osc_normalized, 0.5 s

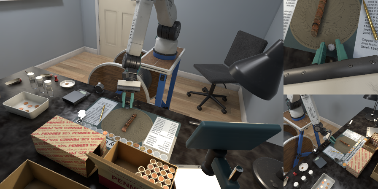R 234 -637 19, 26 -63 -73, -93 -38 0, 26. Camera 514 -1257 538, -27 79 -55, 92 38 10

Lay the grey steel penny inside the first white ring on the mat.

[0.001, 0.000, -0.015, -0.004, -0.003, 0.001, 0.63]
